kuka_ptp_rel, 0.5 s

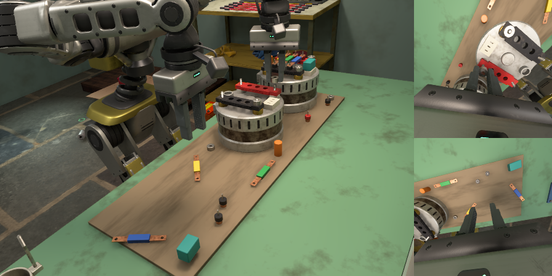R joints 119 44 -115 78 -69 91 28, 510 -290 1033, 0 0 -100, 3 -100 0, 31. L joints 121 8 -122 71 -51 78 161, 503 37 1011, 0 0 -100, -94 -35 0, 19. Torso joints 370. Base. Camera 890 -689 1338, -56 64 -52, 79 61 -10

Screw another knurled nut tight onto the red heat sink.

R: PTP_REL {A1 -0.04, A2 -0.03, A3 0.00, A4 -0.07, A5 0.00, A6 0.00, A7 -0.04}
L: PTP_REL {A1 -1.30, A2 -0.38, A3 -0.53, A4 0.37, A5 -0.72, A6 -1.59, A7 0.51}
L: GRIP(12.8)
